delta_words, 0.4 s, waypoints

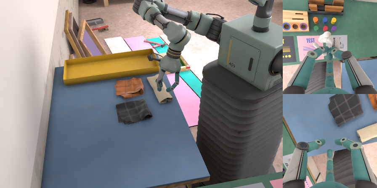R 54 765 1005, -29 94 -18, 62 33 71, 30, tips 0 -23 146, 20 12 146, -20 12 147. L 451 571 485, -9 90 -43, -76 -34 -56, 2, tips 0 5 148, 9 -6 149, -9 -6 149. Base. Camera 961, -3 62 78, 100 5 0

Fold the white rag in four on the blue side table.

R right 0 open 1t500500500i500500500m500500500 L away 1 tipaway 0 open 16t500481488i474516482m524514482 B507494372
